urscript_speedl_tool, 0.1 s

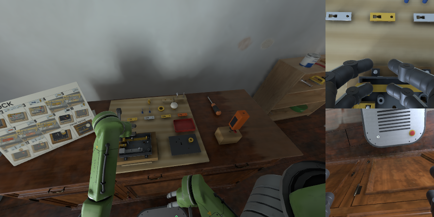R 102 718 84, 0 100 0, -100 0 -3, 126, tips 18 -74 147, 18 74 147, -18 74 147, -18 -74 147. L -186 543 349, -5 87 48, 99 0 11, 18, tips 18 18 146, 18 -16 145, -18 -17 145, -18 17 145. Base. Camera 1604, 0 73 68, 100 0 0

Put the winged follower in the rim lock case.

speedl(in_tool([0.000, 0.000, 0.000, 0.00, 0.00, 0.00]), a=5) # right
rq_move(0) # right
set_thumb([0.000, 0.000, 0.000]) # right
set_index([0.000, 0.000, 0.000]) # right
set_middle([0.000, 0.000, 0.000]) # right
set_ring([0.000, 0.000, 0.000]) # right
speedl(in_tool([0.193, 0.082, 0.124, 0.00, 0.00, 0.00]), a=5) # left
rq_move(205) # left
set_thumb([0.000, 0.000, 0.000]) # left
set_index([0.000, 0.000, 0.000]) # left
set_middle([0.000, 0.000, 0.000]) # left
set_ring([0.000, 0.000, 0.000]) # left
set_base([0.000, 0.000, 0.00])
